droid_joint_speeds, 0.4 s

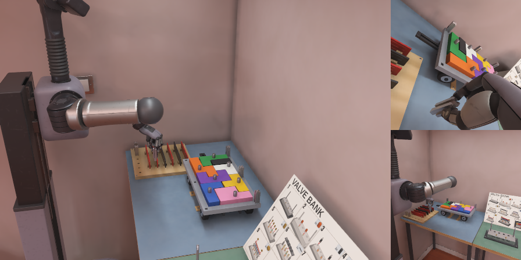R joints 98 22 69 130 -121 -99 138, 376 -2 133, 1 1 -100, 88 -48 0, 3, tips 13 28 104, 13 51 105, 6 38 53, -8 36 47. Torso joints 820. Base. Camera 232 -1395 873, 20 88 -42, 98 -22 1

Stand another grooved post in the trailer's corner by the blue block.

[0.11, 0.66, -0.10, -0.06, 0.05, 0.01, -0.09, 1.00, 0.000, 0.000, 0.000, 0.000, 0.000, 0.000, 0.000, 0.000, 0.000, 0.000, 0.000, 0.000, 0.007, 0.000, 0.000, 0.000]
